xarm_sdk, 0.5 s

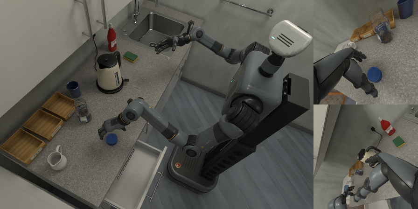R 539 -99 1239, 13 99 -8, 89 -15 -42, 96, tips 17 -13 122, 29 106 124, 6 107 125, -18 107 121. L 594 384 1011, -2 0 -100, -81 -59 2, 96, tips 17 12 122, 29 -106 124, 6 -107 125, -18 -107 121. Camera 301 746 1950, 14 -55 -82, -90 -41 12
right.set_servo_cartesian([538.6, -99.1, 1239.1, -100.5, -64.5, 2.2])
right.set_gripper_position(850)
right.move_thumb(16.8, -12.7, 121.9)
right.move_index(29.1, 105.9, 123.5)
right.move_middle(5.6, 107.0, 124.6)
right.move_ring(-18.0, 106.8, 121.1)
left.set_servo_cartesian([594.0, 384.4, 1010.6, 179.0, 0.9, -54.0])
left.set_gripper_position(850)
left.move_thumb(16.9, 12.5, 122.0)
left.move_index(29.0, -105.6, 123.6)
left.move_middle(5.6, -106.9, 124.6)
left.move_ring(-18.0, -106.8, 121.0)

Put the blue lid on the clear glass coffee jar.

right.set_servo_cartesian([538.4, -99.0, 1239.3, -100.4, -64.5, 2.2])
left.set_servo_cartesian([603.3, 391.3, 969.1, 179.0, 1.0, -54.1])
left.set_gripper_position(778)
left.move_thumb(17.1, 4.3, 123.5)
left.move_index(28.9, -99.4, 125.0)
left.move_middle(5.6, -100.3, 124.5)
left.move_ring(-17.8, -99.8, 121.1)
